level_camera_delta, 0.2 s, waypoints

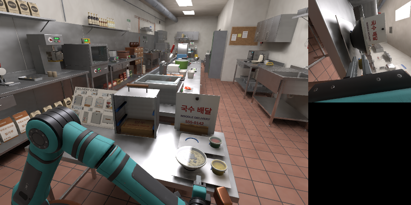R 201 576 524, 27 11 96, 3 -99 10, 14. Base. Camera 634, 0 36 93, 100 -1 0

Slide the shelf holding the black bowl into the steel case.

R500516502505500499500 B500500500
